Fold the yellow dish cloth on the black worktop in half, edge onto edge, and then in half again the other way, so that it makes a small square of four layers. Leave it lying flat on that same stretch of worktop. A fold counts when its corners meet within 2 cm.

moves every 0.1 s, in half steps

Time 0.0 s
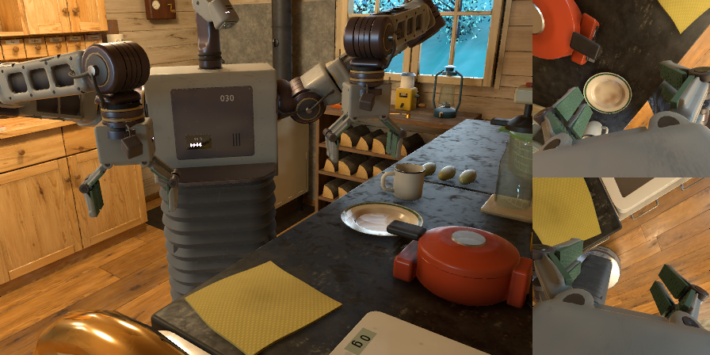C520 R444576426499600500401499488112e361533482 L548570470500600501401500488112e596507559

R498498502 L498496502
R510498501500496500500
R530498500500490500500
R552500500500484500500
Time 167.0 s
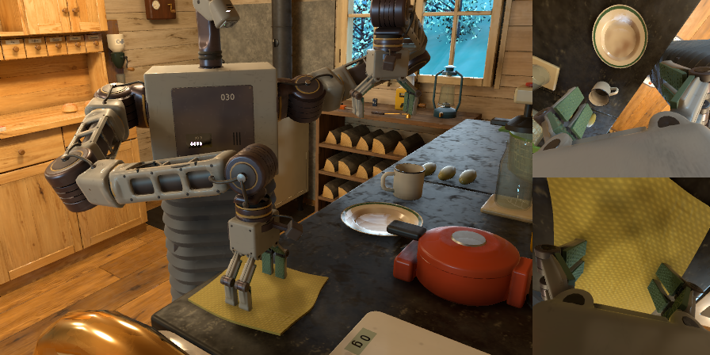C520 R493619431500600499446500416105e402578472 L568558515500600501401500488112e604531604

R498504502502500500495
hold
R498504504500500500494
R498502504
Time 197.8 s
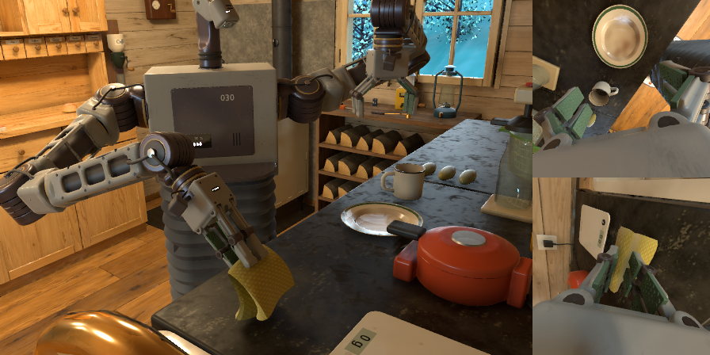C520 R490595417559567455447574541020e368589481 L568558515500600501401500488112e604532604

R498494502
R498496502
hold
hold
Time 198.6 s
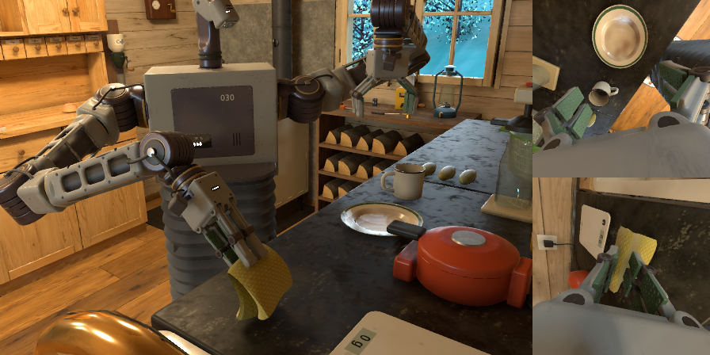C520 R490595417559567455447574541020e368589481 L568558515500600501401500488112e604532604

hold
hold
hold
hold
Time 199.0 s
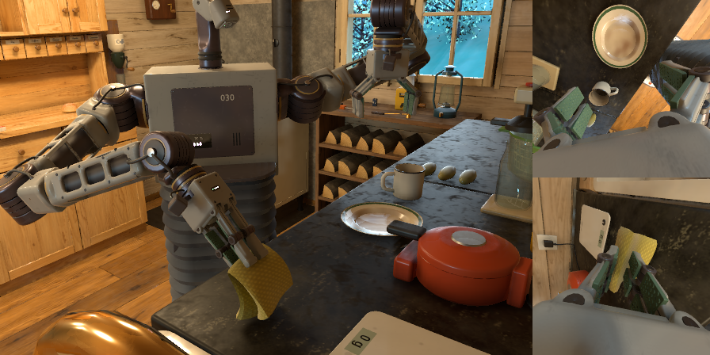C520 R490595417559567455447574541020e368589481 L568558515500600501401500488112e604532604

hold
hold
hold
hold
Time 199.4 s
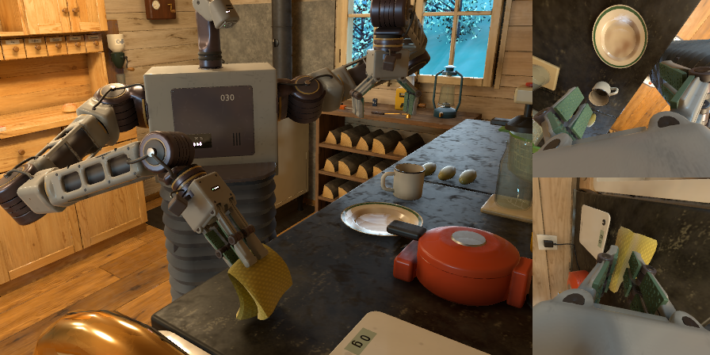C520 R490595417559567455447574541020e368589481 L568558515500600501401500488112e604532604

hold
hold
hold
hold
hold
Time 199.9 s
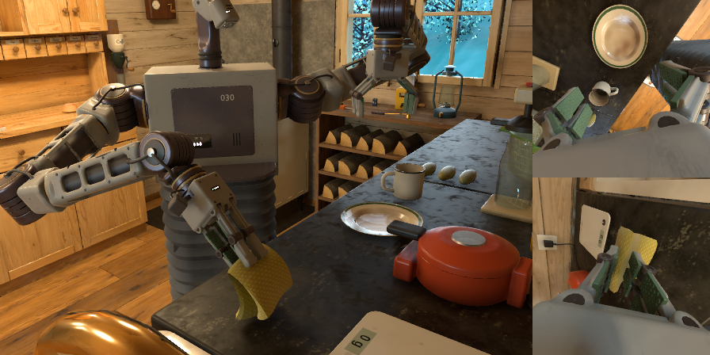C520 R490595417559567455447574541020e368589481 L568558515500600501401500488112e604532604

R498506502494500494500
R498514502491500487500
R494520504489500485500
R492516505489500485500
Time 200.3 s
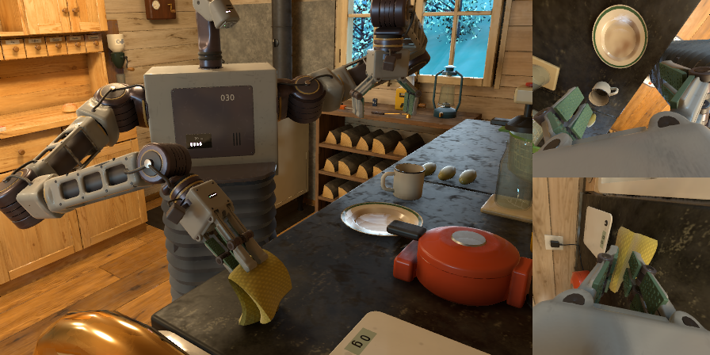C520 R489598417564560451453580537020e364593484 L568558515499600501401500488112e604532604

R487514511493500489500
R483510515494500494500
R477508518e473502516
R473508520
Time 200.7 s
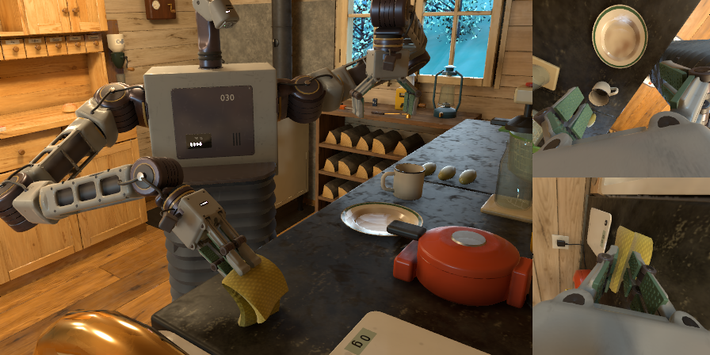C520 R486602420566554449457584533020e359596489 L568558515499600501401500488112e604532604

R481504515
hold
hold
hold
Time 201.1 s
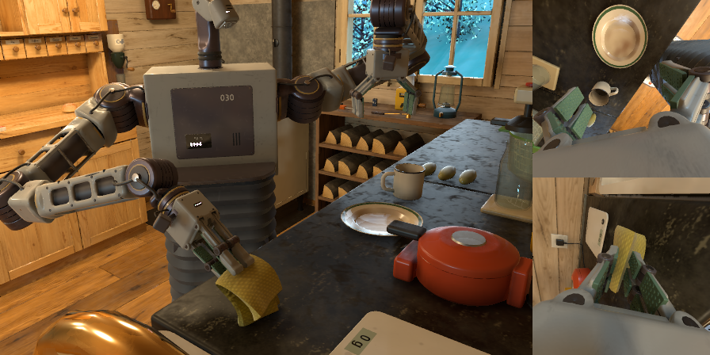C520 R484603422567554449457584533020e356596490 L568558515500600501401500488112e604532603

hold
hold
hold
hold
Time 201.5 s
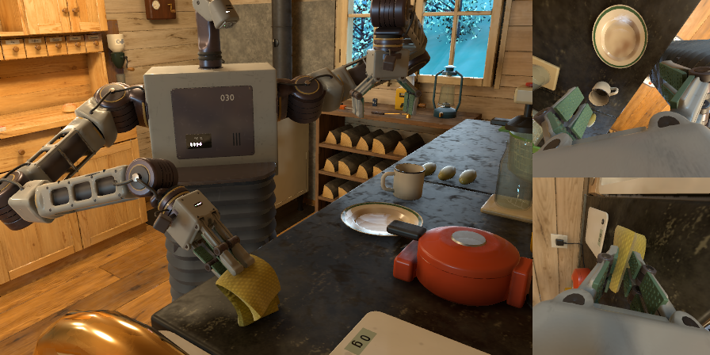C520 R484603422567554449457584533020e356596490 L568558515500600501401500488112e604532603

hold
hold
hold
R491502507498500498500
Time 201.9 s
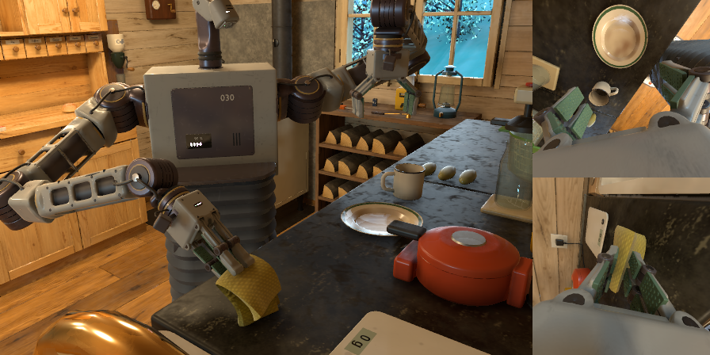C520 R484603422566554449457584533020e356596490 L568558515500600501401500488112e604532603

R485508513
R481510515498500496500
R479510517498500496500
R475510518498500498500
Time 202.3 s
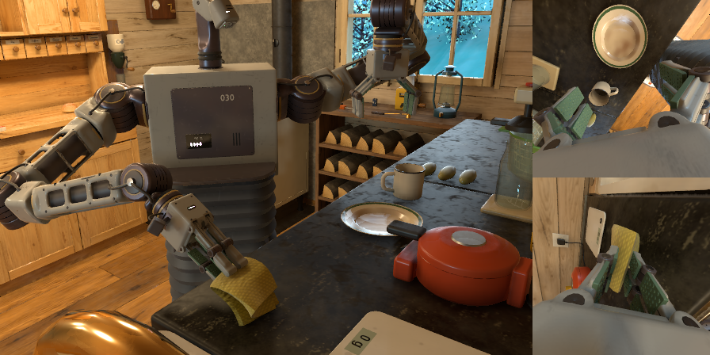C520 R480605424568552448459585532020e352597494 L568558515500600501401500488112e604532603

R477508518
R485502513
hold
hold
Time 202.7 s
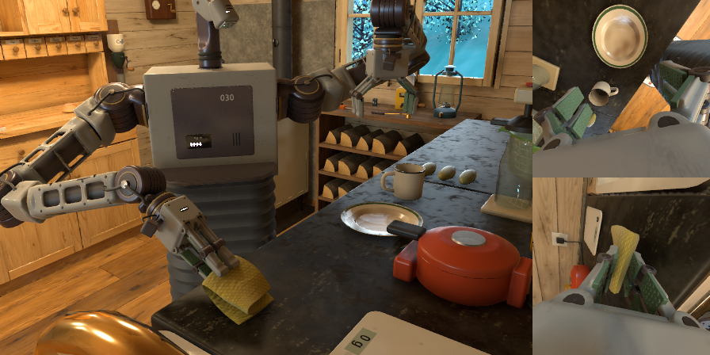C520 R477606427568551448459586531020e348598497 L568558515500600501401500488112e604532603

hold
hold
hold
R500502500
R502508498502500502500
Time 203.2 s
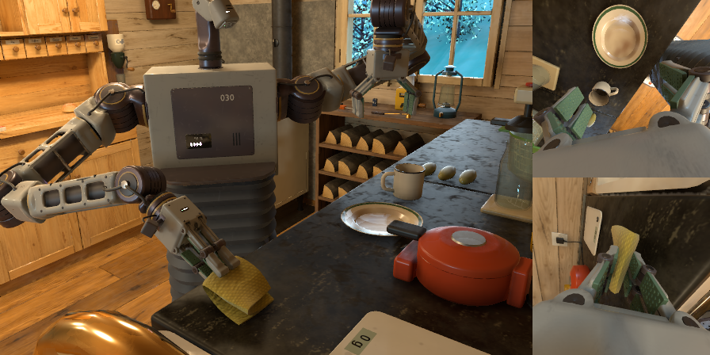C520 R477607427568552448459586531020e348598497 L568558515500600501401500488112e604532603

R502512498504500504500
R502512498504500506500
R502512498504500506500
R500510500504500504500
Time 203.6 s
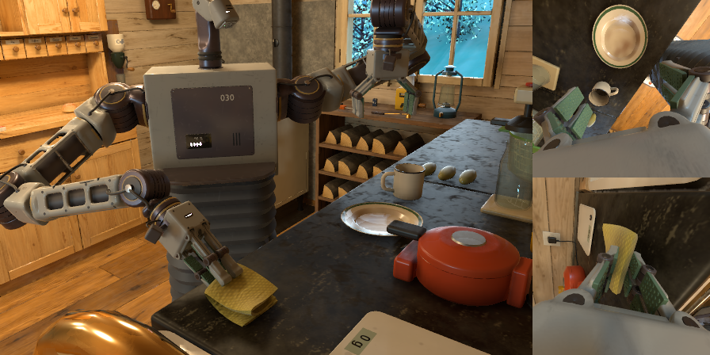C520 R478610426566556449455583534020e351598496 L568558515500600501401500488112e604532603

R500506502
hold
hold
hold
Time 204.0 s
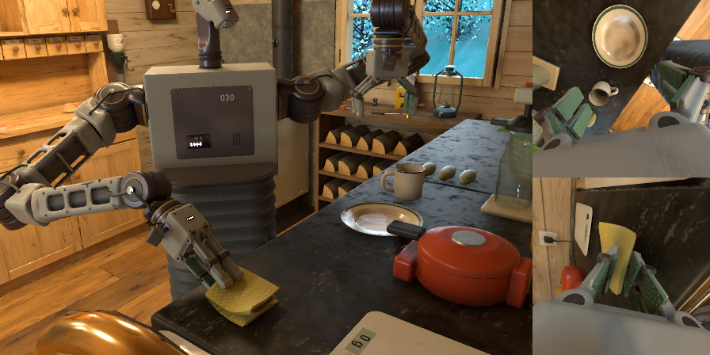C520 R479611426565557450455582535020e351598495 L568558515500600501401500488112e604532603

R496498504511500513516
R492500505520500525526
R492496505522500530500e531462458
R491496507522500530527
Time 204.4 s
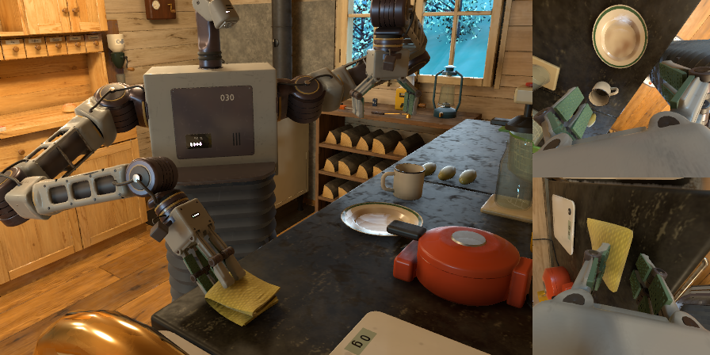C520 R477612427553574459442567545050e355593490 L568558515500600501401500488112e604532603

R487494509522500530500
R485496511522500528509
R487496511522500528500
R487500511522500530505
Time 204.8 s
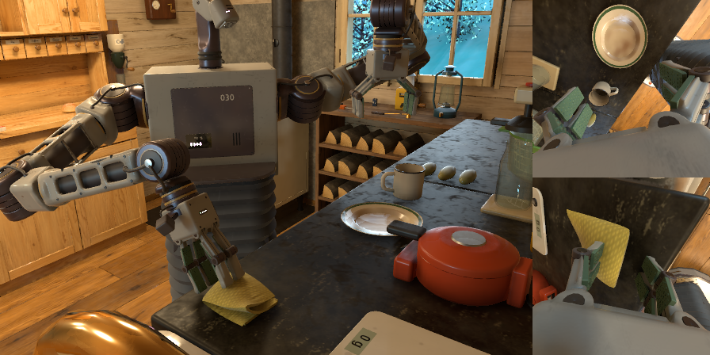C520 R475611429535589473429545555066e363587482 L568558515500600501401500488112e604532604

R487502509522500530500
R489502507520500525500
R494498506513500517500
hold
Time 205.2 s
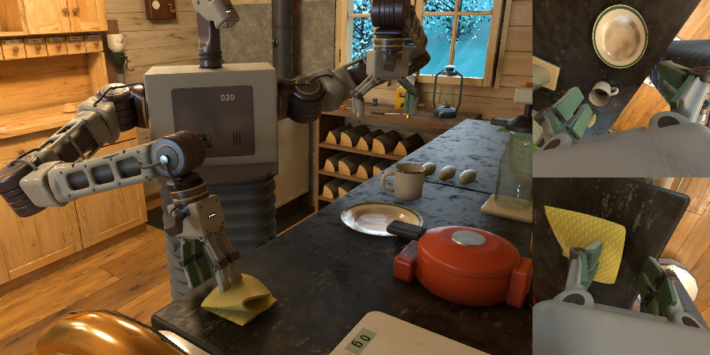C520 R474612430520597484424526559068e372582477 L568559515500600501401500488112e604532604

hold
R498498502
hold
R500490500500500502500
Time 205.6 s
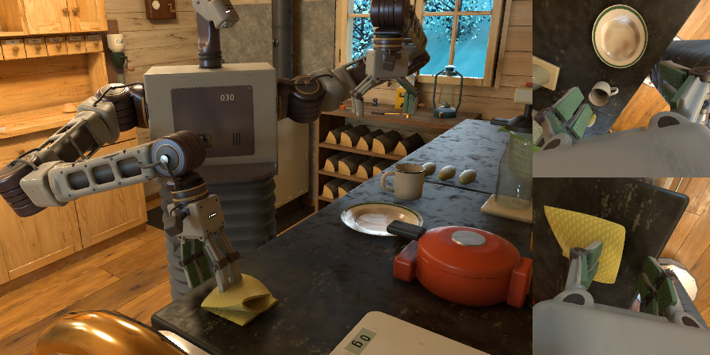C520 R473612430520597484424526559068e372582477 L568558515500600501401500488112e604532604

R500478500502500502504
R500468500506500506500
R502464500509500511520
R514464499511500515500
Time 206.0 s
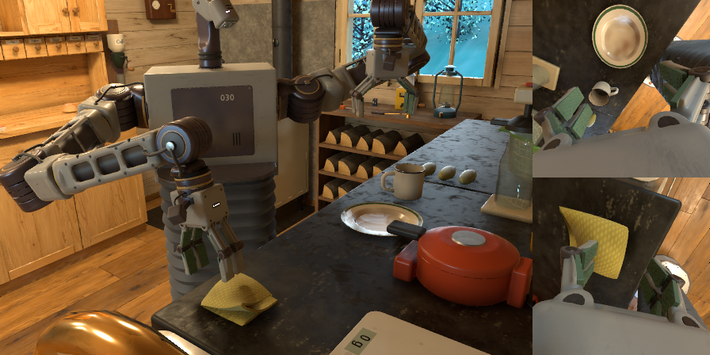C520 R474606429514598489422518560087e377578475 L568558515500600501401500488112e604532604

R528468496515500519524
R543480491517500521500e592450476
R551494488517500521517e600442481
R547508483515500519500e595452491
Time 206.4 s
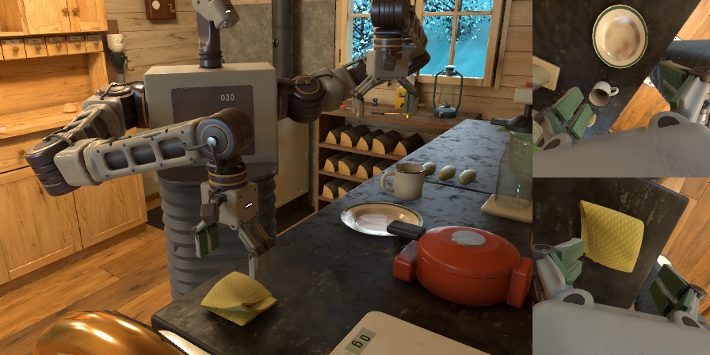C520 R485603427498600502421497561112e395568470 L568559515500600501401500488112e604532604

R543520481511500517500
R529520484507500513500
hold
R498498500
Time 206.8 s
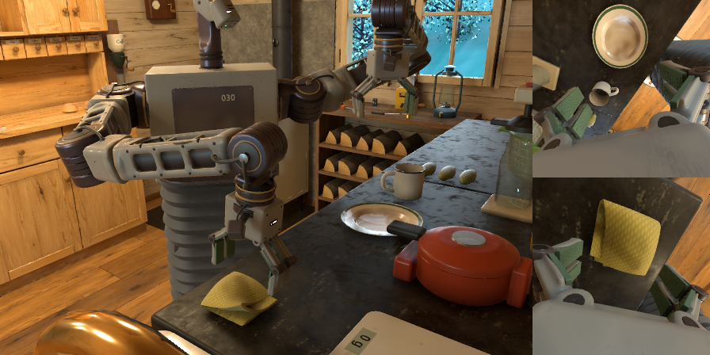C520 R490607424490599508421487561112e410564471 L568559515500600501401500488112e604532603

R496496502
hold
R500506502502500502500
R502520502506500506500
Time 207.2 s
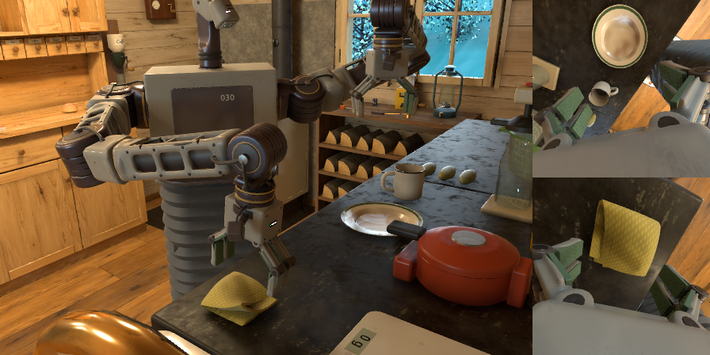C520 R490608424489599509422486560112e410565471 L568558515500600501401500488112e604532603

R502530504507500509500
R500532504505500508500
R496526504504500506500
R491516507
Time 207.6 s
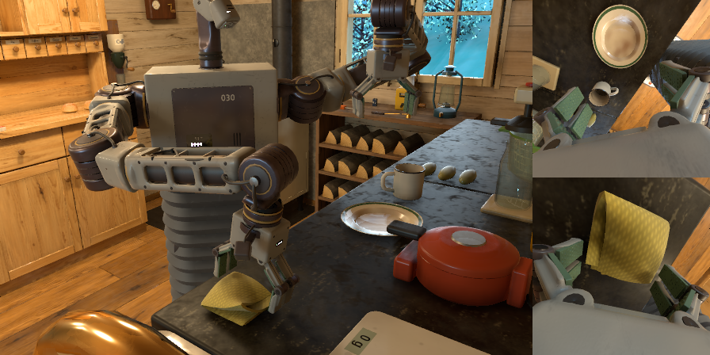C520 R491614424484598513423479560112e415567472 L568559515500600501401500488112e604532603

R487508509498500498500
R485506509496500494500
R487510509493500489500
R491518507487500485500
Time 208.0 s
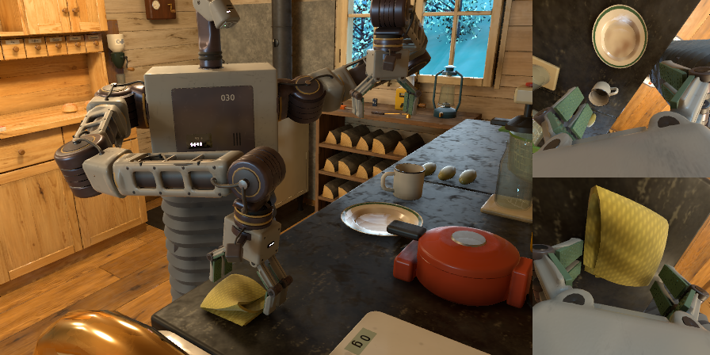C520 R488618426489599508422487561112e408570471 L568558515499600501401500488112e604532603

R496518506485500481500
R496512504487500483500
R496506502493500487492
R498498502496500494500
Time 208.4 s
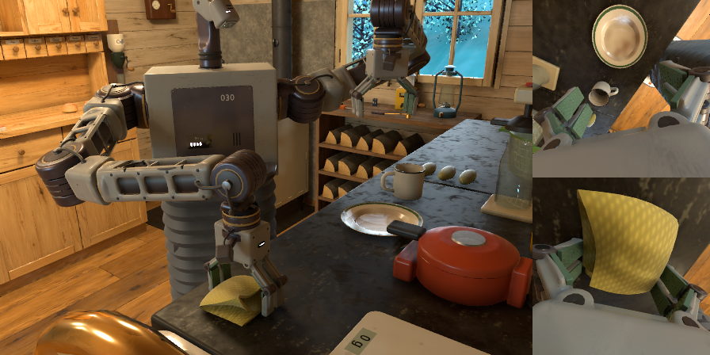C520 R488620426500600500421500561107e398574471 L568558515500600501401500488112e604532604

R498494502500500500490
R498496502500500500500
R498496502500500500494
R498496502
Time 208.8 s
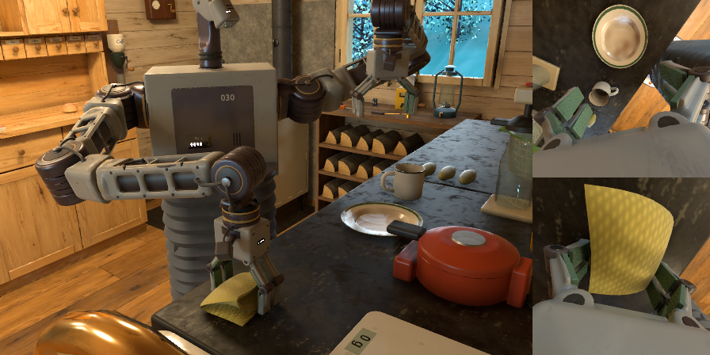C520 R488619426499600501421499561097e398574471 L568558515500600501401500488112e604532603

hold
R498500502498500498500
hold
hold
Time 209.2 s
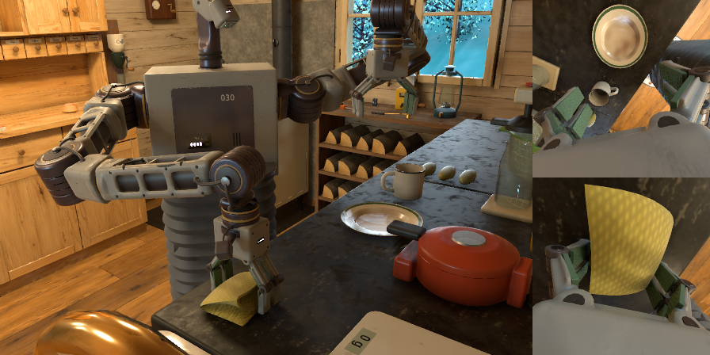C520 R488619426500600500421500561096e398574471 L568558515500600501401500488112e604532603

R500498502
R502498504
R503498508
R503498510
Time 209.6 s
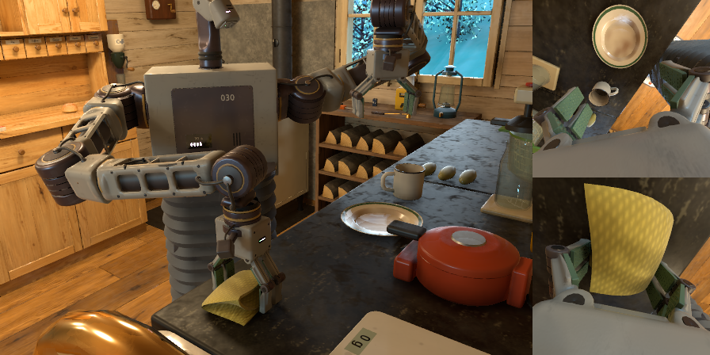C520 R488619427500600500421500561096e398574471 L568558515500600501401500488112e604532603

R503496510
R503498508
R503498508
R503498508
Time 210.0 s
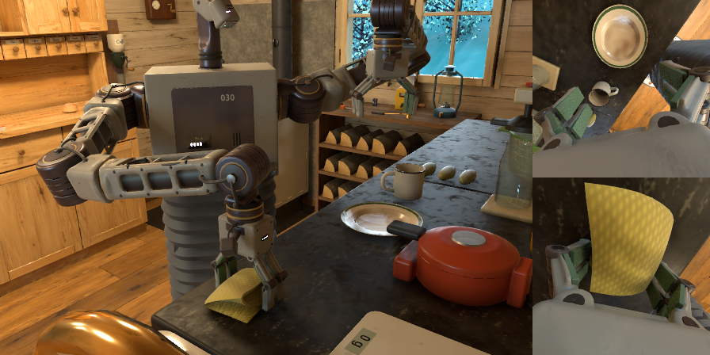C520 R490619429500600500421500561096e399574471 L568558515500600501401500488112e604532603

R502498506
hold
hold
R498500502500502500506
R500502502500502500511
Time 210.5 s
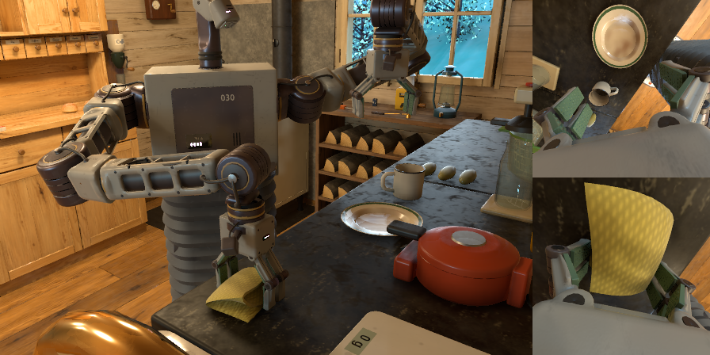C520 R490619429500600500421500561096e399574471 L568558515500600501401500488112e604532603

R500502502
R500502500500500500508
R498502500e502494500
hold
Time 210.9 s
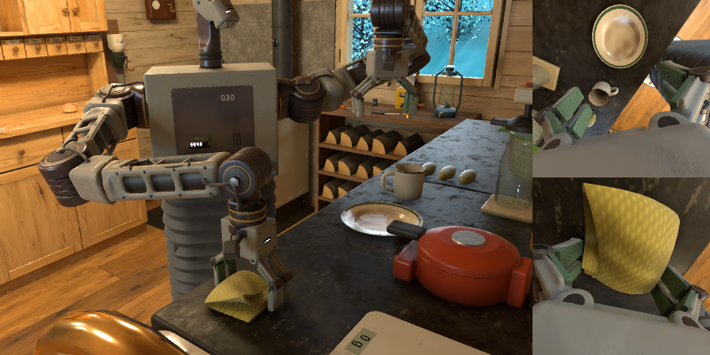C520 R490620429500600500421499561112e400574471 L568558515500600501401500488112e604532603

R498494500506500506500
R500490500511500515500
R502484500513500519500
R502480498515498519500
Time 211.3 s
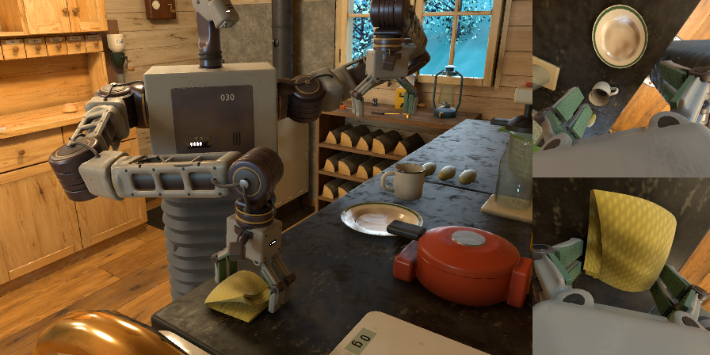C520 R491619428490599507422488561112e407571471 L568558515500600501401500488112e604532604

R506480496511500515500
R508480495505500508500
R506478494
R504474494498500498500
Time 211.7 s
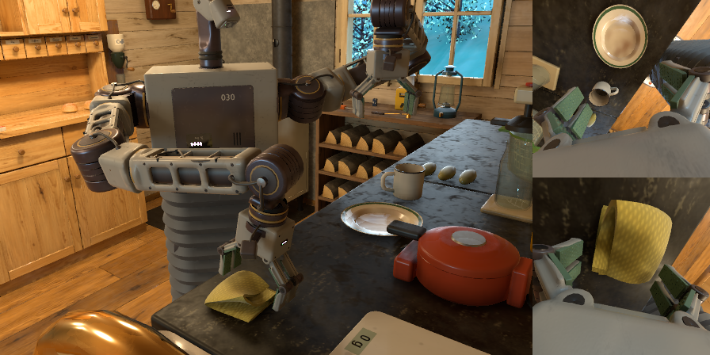C520 R493615427483598513423478560112e417567472 L568559515500600501401500488112e604532603

R504464498494500494500
R500456502491500489500e478476492
R490456501489500487500e457468491
R480464501491500487500e457478491
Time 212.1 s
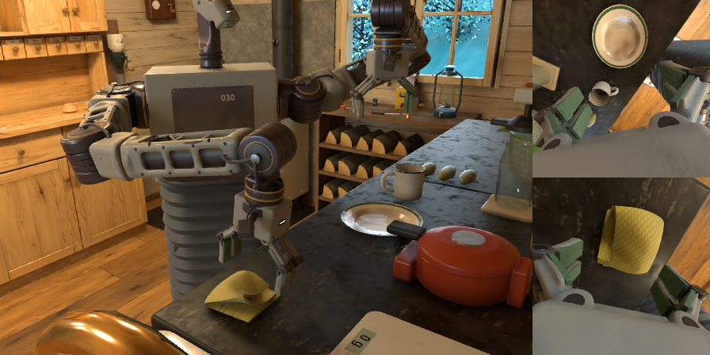C520 R493607426489599507421487560112e411562471 L568559515499600501401500488112e604532603

R484478501495500492500
R494492502
hold
hold
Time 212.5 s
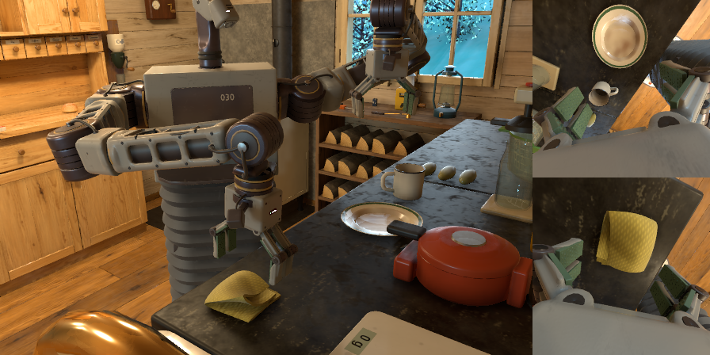C520 R491604426493600505421492561112e407561470 L568558515500600501401500488112e604532604

R498496502500488498495
R496494502500476498488
R494494502500472498500
R494494500500470498489
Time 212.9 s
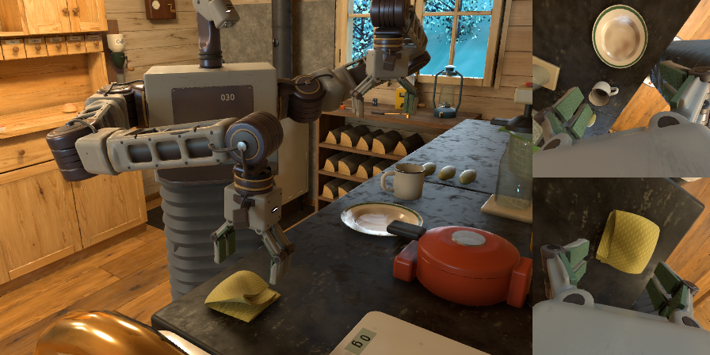C520 R491604426494600504413492549100e406561470 L568558515500600501401500488112e604532604

R496492500500468498500
R496490502500466498492
R494490502500464498500
R494492500500462498492
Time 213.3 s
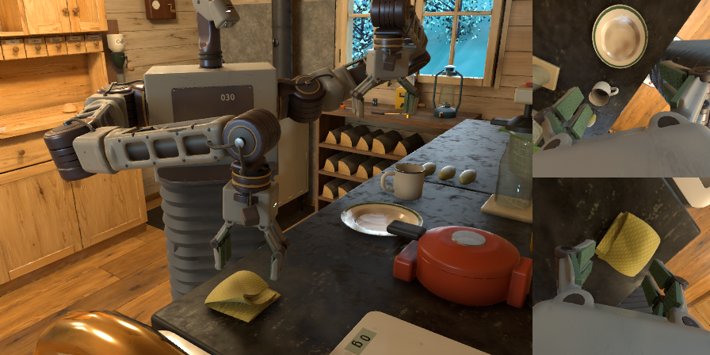C520 R490603426494600503403493524086e405561470 L568559515499600501401500488112e604532604

R494492500500464498500
R494492500500464498491e498492500
R494492500500464496500e494490500
R494492500498462496492
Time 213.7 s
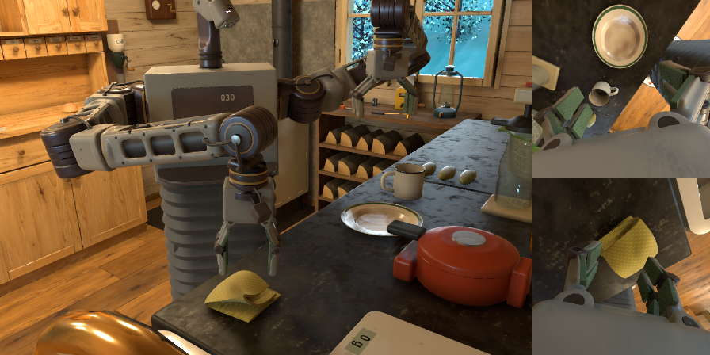C520 R490602425495600502400495496071e403559470 L568558515499600501401500488112e604532604

R492490499498462498500
R492492499500464498492
R494492498500464498500
R494494500500464498493
